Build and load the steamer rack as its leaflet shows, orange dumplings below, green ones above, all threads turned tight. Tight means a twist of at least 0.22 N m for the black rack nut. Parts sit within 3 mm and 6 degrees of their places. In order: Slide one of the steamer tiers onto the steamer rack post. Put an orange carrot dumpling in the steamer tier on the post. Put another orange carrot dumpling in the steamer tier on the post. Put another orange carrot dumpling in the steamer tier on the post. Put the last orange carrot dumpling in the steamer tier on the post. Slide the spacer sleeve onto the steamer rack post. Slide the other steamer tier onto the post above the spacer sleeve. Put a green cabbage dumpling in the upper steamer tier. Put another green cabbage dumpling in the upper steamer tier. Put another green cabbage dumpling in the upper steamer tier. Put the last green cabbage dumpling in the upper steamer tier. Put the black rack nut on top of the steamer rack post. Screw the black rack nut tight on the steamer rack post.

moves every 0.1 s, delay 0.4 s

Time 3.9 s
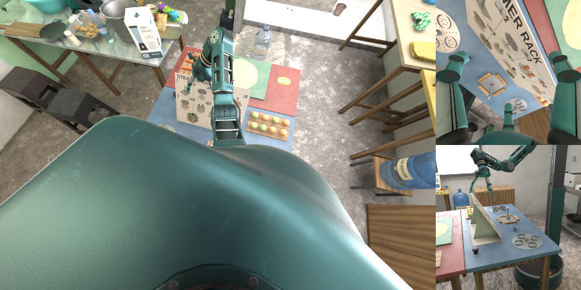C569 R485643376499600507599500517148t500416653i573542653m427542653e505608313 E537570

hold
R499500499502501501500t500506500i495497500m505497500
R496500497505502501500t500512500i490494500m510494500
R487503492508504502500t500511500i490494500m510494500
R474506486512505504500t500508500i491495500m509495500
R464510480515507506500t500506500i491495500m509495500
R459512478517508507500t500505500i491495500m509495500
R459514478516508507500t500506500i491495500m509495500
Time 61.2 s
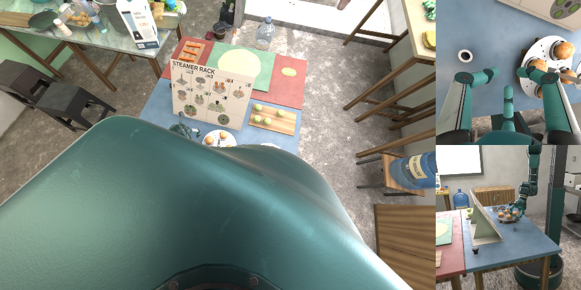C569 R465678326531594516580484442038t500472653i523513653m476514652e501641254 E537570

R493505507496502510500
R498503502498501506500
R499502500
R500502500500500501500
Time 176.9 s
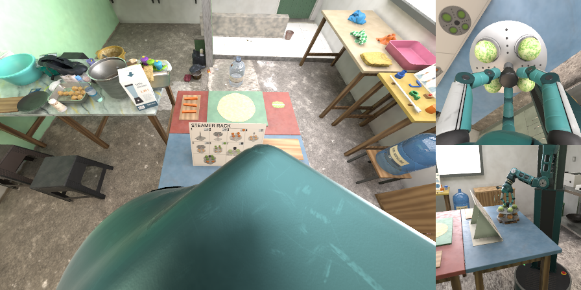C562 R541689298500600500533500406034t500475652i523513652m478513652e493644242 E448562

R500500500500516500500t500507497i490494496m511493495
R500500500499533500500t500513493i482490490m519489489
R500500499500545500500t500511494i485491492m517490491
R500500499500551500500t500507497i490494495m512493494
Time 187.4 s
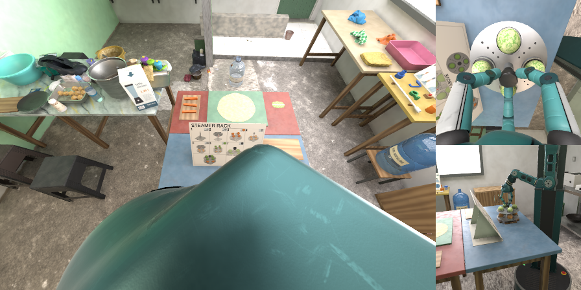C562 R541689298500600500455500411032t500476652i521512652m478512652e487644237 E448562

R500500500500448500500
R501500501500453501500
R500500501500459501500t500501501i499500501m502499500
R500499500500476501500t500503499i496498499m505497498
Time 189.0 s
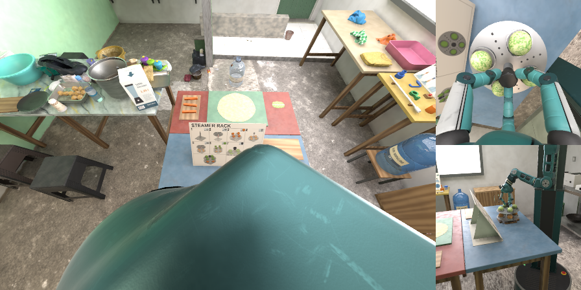C562 R542690298500600500488499401029t500477651i519511651m480512651e489644239 E448562

R500500500499468500500t500498500i501501500m499501500
R500500500500456500500
R500500501500451500500
R500500501500449500500
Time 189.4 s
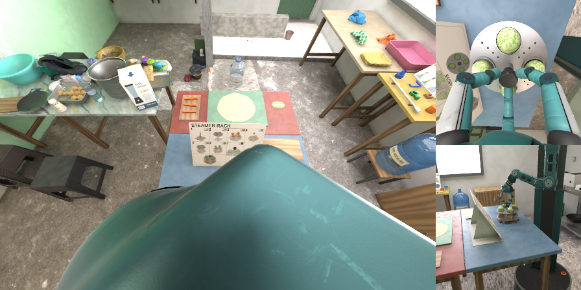C562 R542689298500600501454500411032t500476651i521512652m478512652e487644237 E448562

R500500500500448500500
R500500500500452501500t500501500
R500500500500459501500t500500501i499499501m501499501
R500500500500476501500t500503501i498499501m503499501
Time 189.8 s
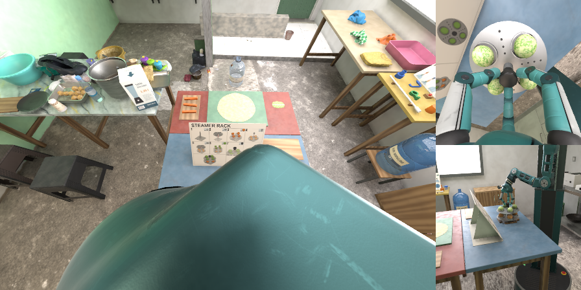C562 R541689298500600500516500401034t500474651i522513652m478513652e491644241 E448562

R500500500500494501500t500508497i489493495m512493495
R500500500499515500500t500517492i478487487m523487487
R500500500499532500500t500517491i477487486m524486485
R500499500500544500500t500514494i481489490m520489489
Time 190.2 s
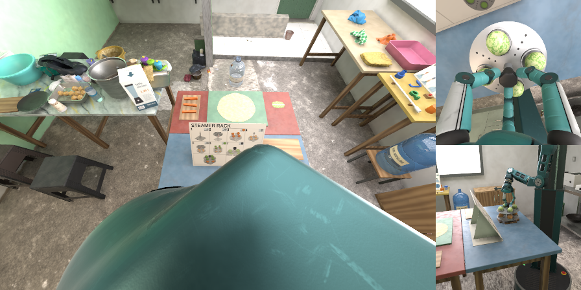C562 R541689298500600500572500430034t500475652i522513652m478513653e500643247 E448562

R500499500501550499500t500512495i483490491m518490490
R500499500500551499500m517490491
R500499500500551499500t500511495i484491492
R500499500500547500500m516490491
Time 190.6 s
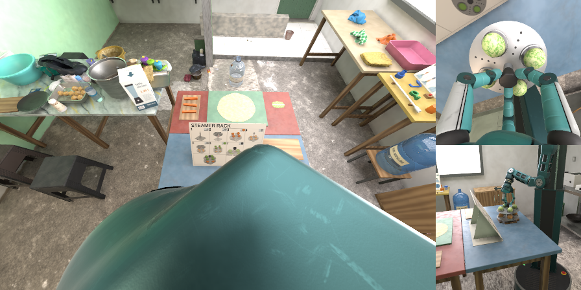C562 R541690298499600499550500413028t500477651i519511651m480512652e498643246 E448562

R500499500501541499500t500508497i488493495m512493494
R500499500501525499500t500503499i496498498m504497498
R500499500500506500500t500499500i501500500m499500500
R500500500500485500500t500499500
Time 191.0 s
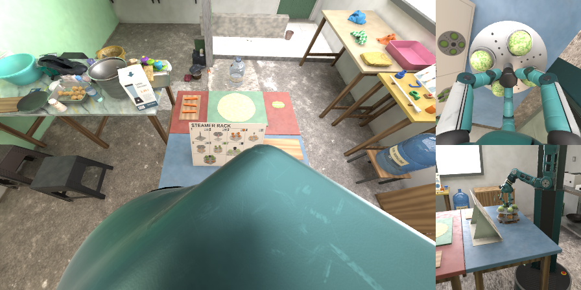C562 R542690298500600499479499402029t500477651i519511651m480512652e490644239 E448562

R500500500499468500500t500498500i501501500m499501500
R500500500500457500500
R500500500500451501500
R500500500500448501500
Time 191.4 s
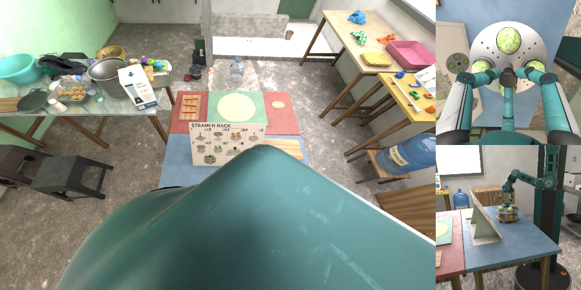C562 R542690298500600500455500411032t500476652i521512652m478512652e487644237 E448562

R500500501500448500500t500501500
R500500501500452500500i501500500m499501500
R500500500500460501500i498499500m502499500
R500500500500476501500i498499499m503498499
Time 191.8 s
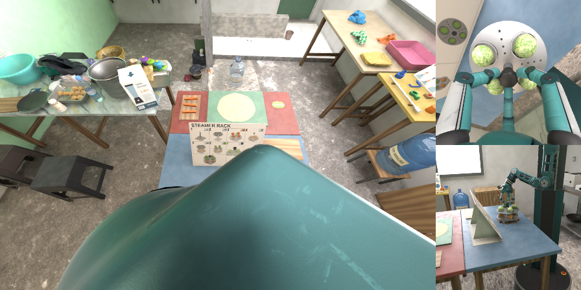C562 R541690298500600500516500401034t500474652i522513652m478513652e491644241 E448562

R500500500500494501500t500508497i488493495m513493495
R500500500500515500500t500517493i478487488m522487488
R500500500499532500500t500517493i478487488m523487487
R500499500499544500500t500514493i480489489m521488488
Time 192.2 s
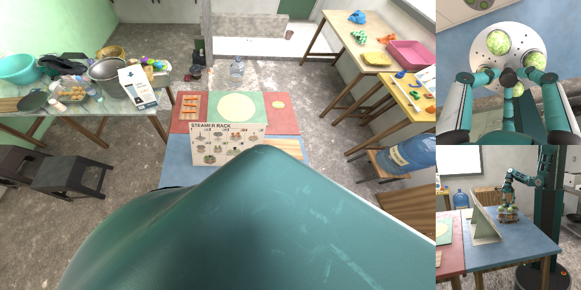C562 R541690298500600500571500430034t500475652i522512652m478513652e500643247 E448562

R500499500500550500500t500510496i486492493m516491492
R500500500501551499500t500511495i485491492m517490491
R500499500500551499500t500512495i483490491m518489490
R499499500500548499500t500513494i481489490m520489489
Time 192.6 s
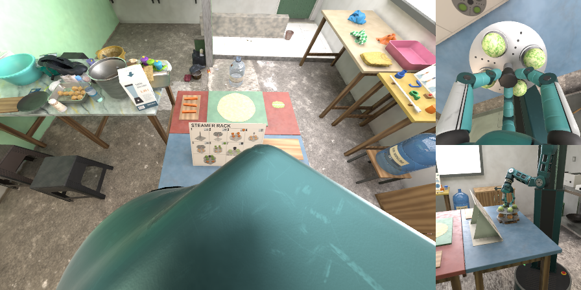C562 R541690298500600499550500413028t500477651i519511651m480512652e498643246 E448562

R500499500500541499500t500512495i484491492m517490491
R500499500501525500500t500513494i482490490m519489489
hold
hold
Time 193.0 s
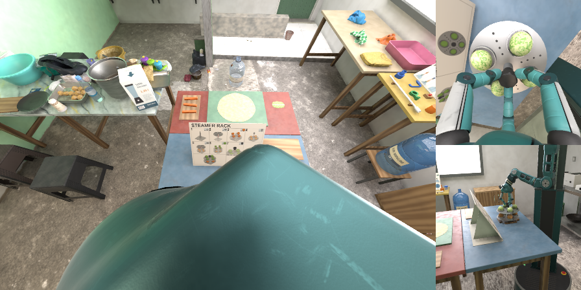C562 R542690298499600499479499402029t500477651i519511651m480512652e490644240 E448562

hold
Rt500506498i491495496m510494496
R500499501500497500500t500499500i499500500m501500500
R500499500500484500500i501500500m499500500
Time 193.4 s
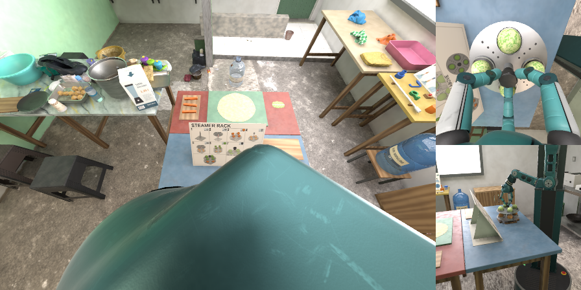C562 R542690298500600501451500413029t500477651i519511651m480512652e487644237 E448562

R500500500500469500500t500499500i501501500m499501500
R500501500499457500500t500499499
R500501500500451500500t500499500
R500500500500448500500
R500500500500449500500
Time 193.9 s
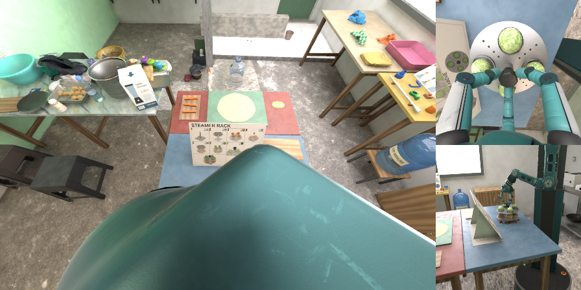C562 R542689298500600500460500408032t500476651i521512652m479512652e487644237 E448562

R501500501500452501500t500501500
R501500501500459501500t500500501i499499501m502499500
R500499500500476501500t500503501i501501501m504498500
Rm500500501
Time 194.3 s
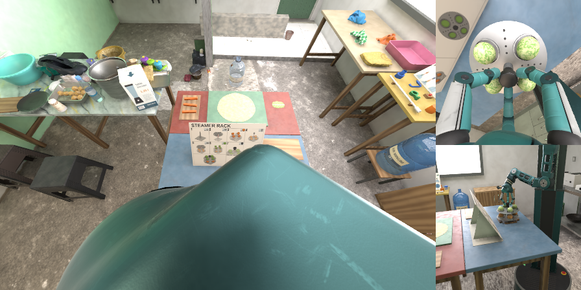C562 R541690298500600500525500403034t500474651i522513652m478513652e493644242 E448562

R500500500500502500500t500504500m499500500
R500500500499507500500t500502499i495497498m506497498
R500500500499515500500t500506497i489494496m512493495
R501500500500523500500t500506497
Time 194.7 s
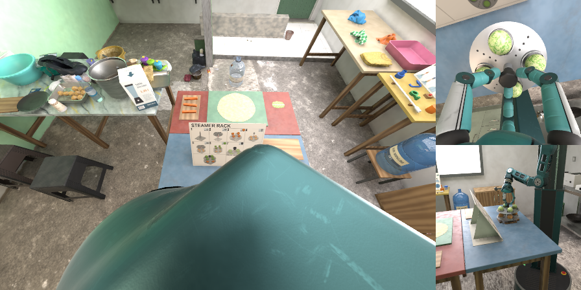C562 R541690298500600501573500432033t500475652i522513653m478513653e501643248 E448562

R501500500500530500500t500508496i489494495m512493494
R500500500500533500500t500510496i488493494m514492493
R499500500500534499500t500512496i487492494m516490492
R499500500500534499500t500513495i485491493m518489491
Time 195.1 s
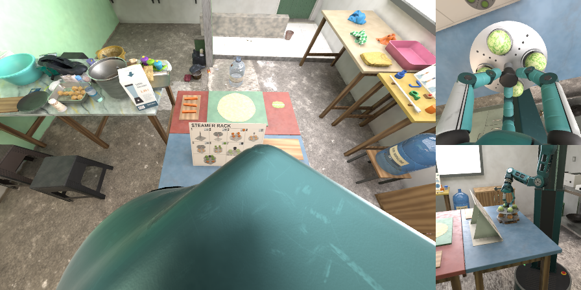C562 R541689298500600500566500425031t500477652i521512652m479512653e500643247 E448562

R499500500500532500500t500515493i483490491m520488489
R500500500501532500500t500515493i482490490m521488488
R500500501500531499500m520488489
R500500501500530499500m520488489
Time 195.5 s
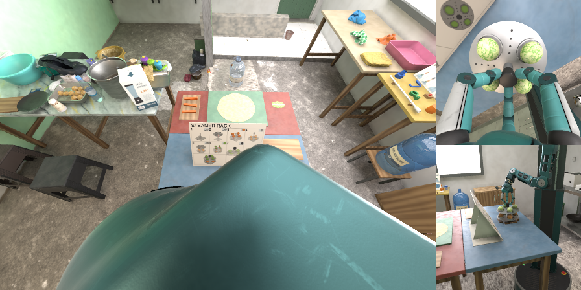C562 R542689298500600500527500404029t500477652i519511652m480512652e494644243 E448562

R500500501500527500500
R500500500500523500500
R500500500500518500500
R500500500500513500500
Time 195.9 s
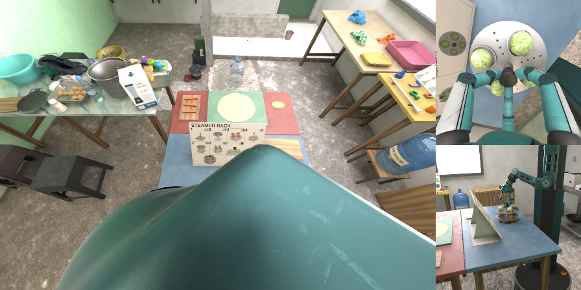C562 R541690298499600500487500401028t500477652i519511652m480511652e489644239 E448562

hold
R501500501500503499500
hold
hold
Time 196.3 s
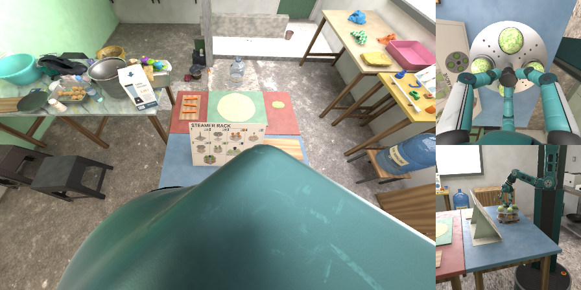C562 R541689298500600500454500411028t500478652i520511652m480511652e487644237 E448562

Rt500511495i486492493m515490492
Rt500504499i495497498m505497498
Rt500499500i501500500m499500500
Rt500499500
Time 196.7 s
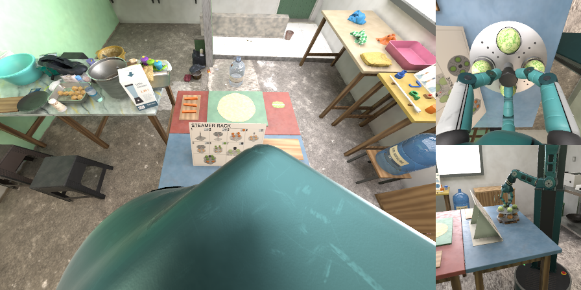C562 R542689298500600500448500415028t500477652i520511652m480511652e487644237 E448562

R500501500t500498500i501501500m499500500
Rt500497500i502501500m499501500
Rt500494500i505503500m495503500
Ri505503500m494503499
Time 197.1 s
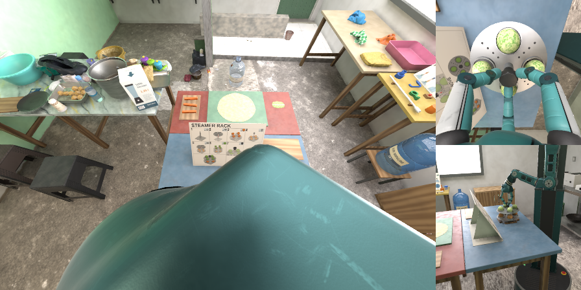C562 R542689298500600500447500415032t500476652i521512652m479512653e487644237 E448562

Rt500496500
Rm498501500
hold
hold
hold
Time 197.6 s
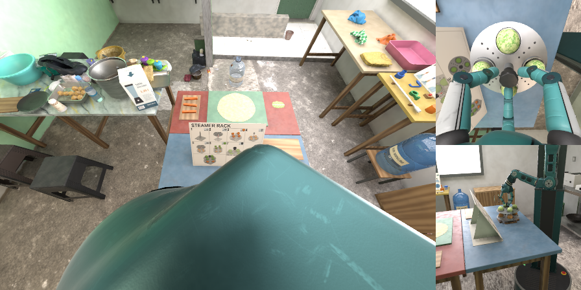C562 R542689298500600500447500415042t500471652i525515652m474515652e487644236 E448562

hold
R500501500
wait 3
R500492499t500497500i503502500m498501500
R500485500t500496500m497502500
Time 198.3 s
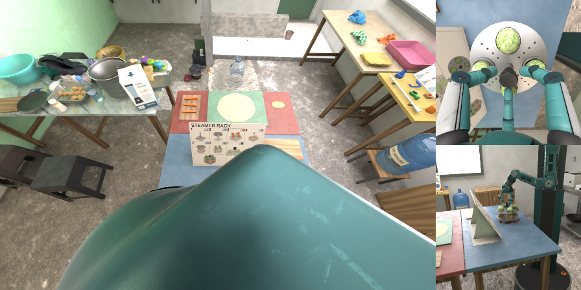C562 R541690298500600500447500415046t500469652i527516652m472516652e486644236 E448562

R500483500500499498500t500494500i505503500m495503500
R500485500499497496500
R502487500498494491500
R504488501498491487500
R506488501498489485500
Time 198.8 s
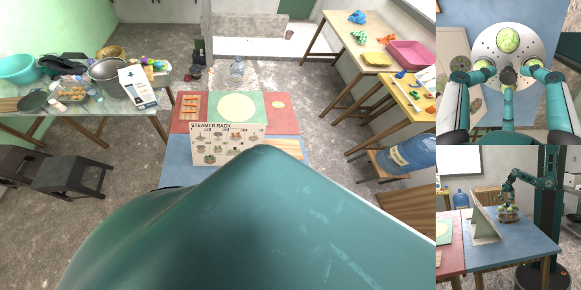C562 R542687298500600500447500415050t500466652i529517652m471517652e487644237 E448562

R509487502498489484500
R510487501498489484500
R511486501498489484500
R512486500498489484500
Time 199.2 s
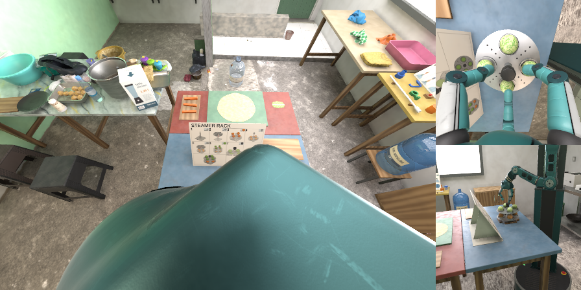C562 R543681298512599499454505411059t500462652i533519652m467519652e486644235 E448562

R512485500498489484500
R512486500498489484500
R512486500498489484500
R511487499499490486500
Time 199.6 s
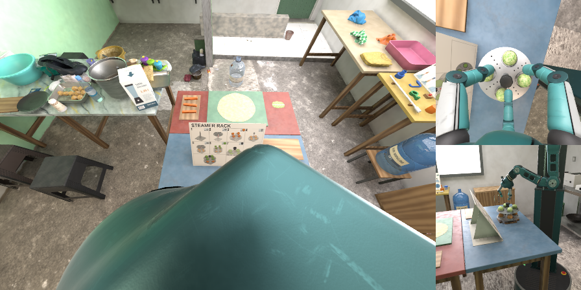C562 R547675298535594500471511405059t500462652i533519652m467519652e484643232 E448562

R509489499499491488500
R506492500499494491500
R503495501499496494500
R502497500
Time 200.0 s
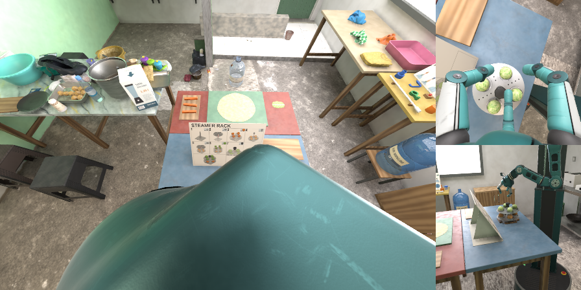C562 R553669299555583504489512401059t500462652i533519652m467519652e481643228 E448562

R501499500500499499500
hold
hold
hold
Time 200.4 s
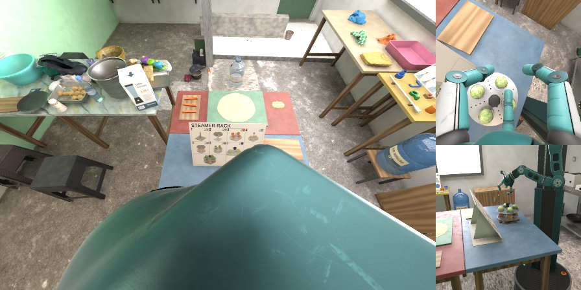C562 R556665299566575509500512401059t500462652i533519652m467519652e479642226 E448562

hold
hold
hold
hold
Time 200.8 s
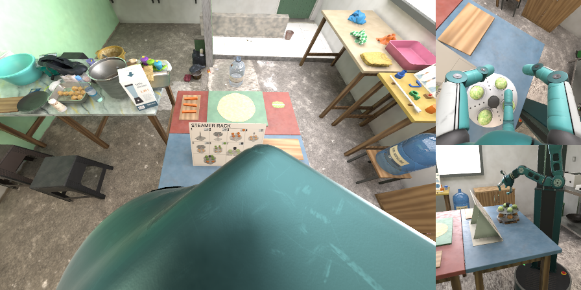C562 R557665299566574510502512401059t500462652i533519652m467519652e479642226 E448562

hold
hold
hold
hold
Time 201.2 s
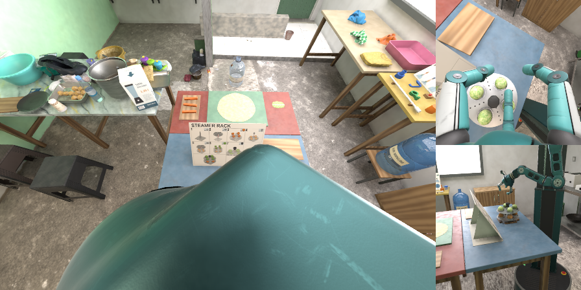C562 R556665299566574510501512401059t500462652i533519652m467519652e479642226 E448562

hold
hold
hold
hold
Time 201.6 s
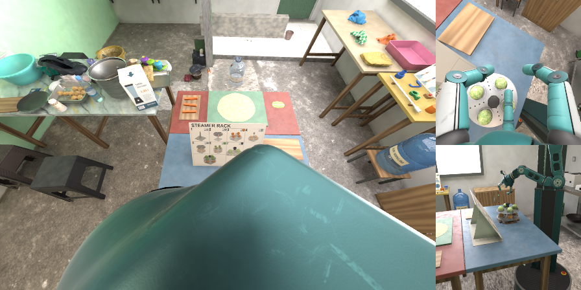C562 R556665299566574510501512401059t500462652i533519652m467519652e479642226 E448562

done
